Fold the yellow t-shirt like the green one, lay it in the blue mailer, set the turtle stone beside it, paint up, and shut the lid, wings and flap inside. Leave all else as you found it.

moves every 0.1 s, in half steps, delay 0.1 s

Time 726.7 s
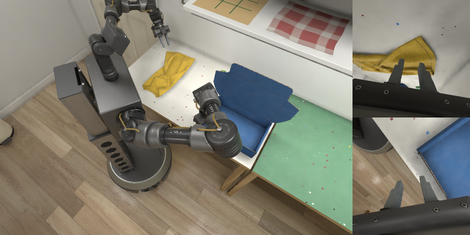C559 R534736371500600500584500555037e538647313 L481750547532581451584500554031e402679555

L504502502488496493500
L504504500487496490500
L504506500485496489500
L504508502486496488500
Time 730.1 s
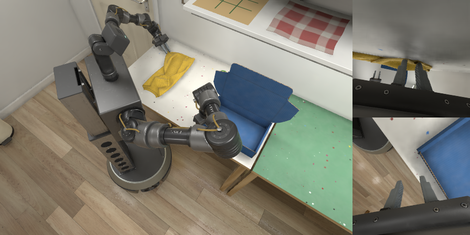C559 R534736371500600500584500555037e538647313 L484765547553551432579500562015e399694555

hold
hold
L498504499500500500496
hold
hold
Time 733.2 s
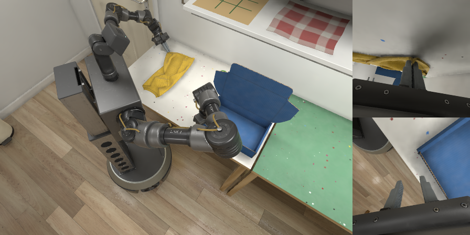C559 R534736371500600500584500555037e538647313 L485763548549565442575502566002e398689555

L508490501516492518500
L508490501516492518500
L508490501516494520500
L508490501518492520500
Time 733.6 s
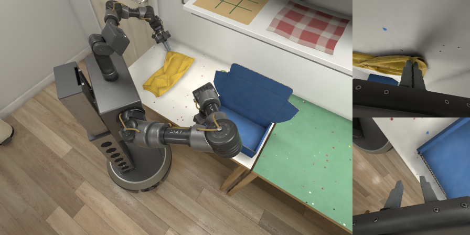C559 R534736371500600500584500555037e538647313 L487760548541578454571504571002e401686555

L508490501519492521500e523472501
L510490502519490521500e528470501
L511490500518488520500
L513492499517488522500
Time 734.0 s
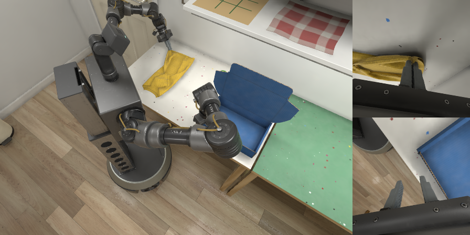C559 R534736371500600500584500555037e538647313 L489758548532589467564505577002e406681555

L513494501517488522500
L514492502519486523500
L515492500519486523500
L516490498519486521500
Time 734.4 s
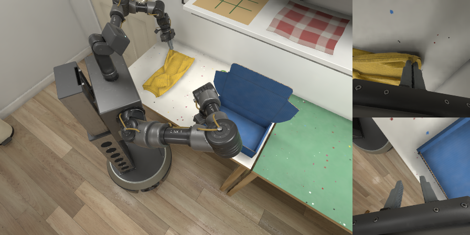C559 R534736371500600500584500555037e538647313 L491757549521596480557505582002e417676554

L514492497519486521500
L514494497517486522500
L516496498517486522500
L517496496517488522500
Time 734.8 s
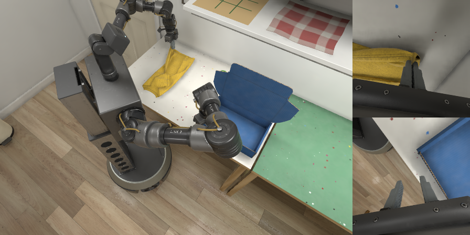C559 R534736371500600500584500555037e538647313 L495756548506600495547502588002e430671550

L516498494518488520500e573476470
L516498494518486518500e573472465
L516500494518486518500e573472461
L516502494518488518500e571482460
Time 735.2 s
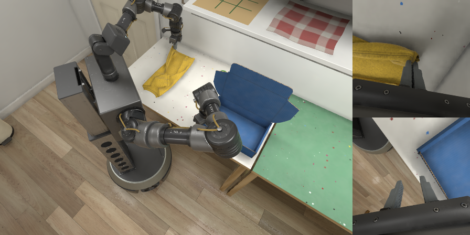C559 R534736371500600500584500555037e538647313 L498755547493600506539497592002e445666544

L514504493517488516500e568492461
L514506493517488516500e565492458
L515506491517488516500e568490450
L516506492516490513500e563498453
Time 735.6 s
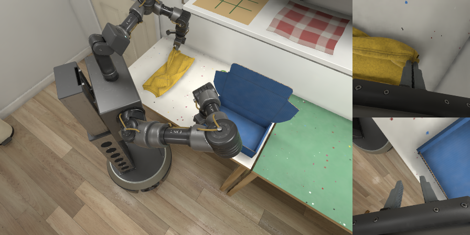C559 R534736371500600500584500555037e538647313 L501757545479596518531489594002e460664535

L516506492514490512500e554506458
L512508492512490512500e552510459
L511508494512492512500e551508456
L511508494512492512500e547508455
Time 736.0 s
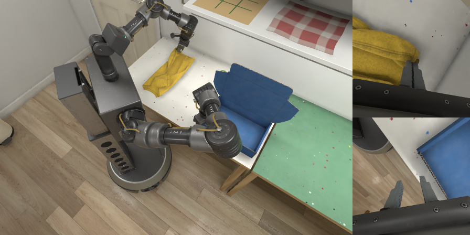C559 R534736371500600500584500555037e538647313 L504758544471592524527483595002e471665526

L511504494510494508500e537508463
L506502496507496505500e523506477
hold
hold
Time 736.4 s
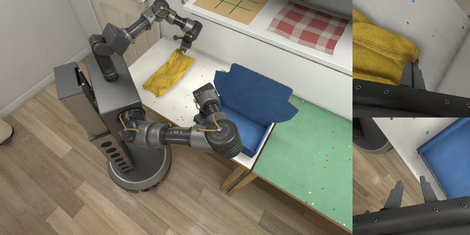C559 R534736371500600500584500555037e538647313 L505759543466590528524480595002e476666521

hold
L501500498
hold
hold
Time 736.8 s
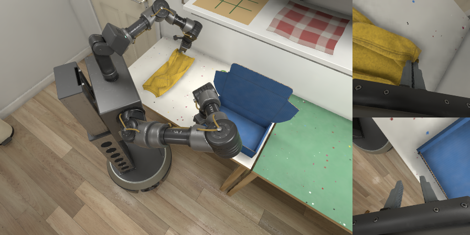C559 R534736371500600500584500555037e538647313 L505759543466590528525480595002e476666521

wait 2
L507500494
L515502491
L517504490500500496500
L517506490500502494500
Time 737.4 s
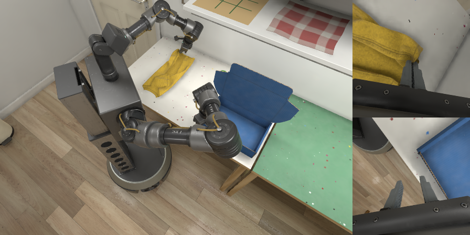C559 R534736371500600500584500555037e538647313 L508759541467590528524479595002e477667519

L515508491
L510508491501500498510
L509508493500500500508
L509506495500500500516
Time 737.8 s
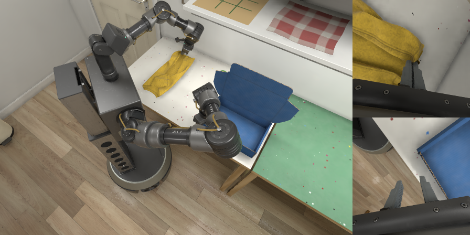C559 R534736371500600500584500555037e538647313 L510761540469591528525479595010e479668518

L506504496
L506502496500500500514
L511502494
L517498490
